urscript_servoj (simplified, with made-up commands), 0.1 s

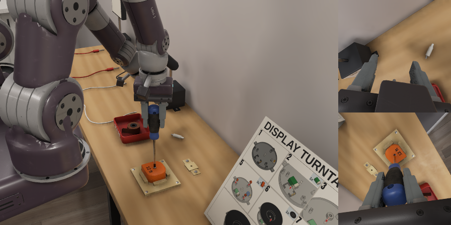R joints -27 17 38 97 -1 28 -24, 379 -31 1056, 0 -1 -100, -78 62 -1, 33. L joints 2 13 93 39 -69 -8 17, 559 173 987, 61 -12 -79, -66 -63 -42, 62. Torso joints 866. Base. Camera -80 -723 1589, 51 69 -52, 81 -58 1
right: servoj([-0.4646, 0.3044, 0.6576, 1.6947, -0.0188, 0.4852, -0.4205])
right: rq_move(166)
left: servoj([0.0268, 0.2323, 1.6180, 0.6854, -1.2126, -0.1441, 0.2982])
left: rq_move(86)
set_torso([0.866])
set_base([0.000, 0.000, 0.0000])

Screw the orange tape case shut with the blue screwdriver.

right: servoj([-0.4635, 0.3151, 0.6583, 1.6856, -0.0135, 0.4885, 0.0970])
right: rq_move(251)
left: servoj([0.0273, 0.2331, 1.6171, 0.6851, -1.2128, -0.1451, 0.2985])
set_base([0.000, 0.000, 0.0001])
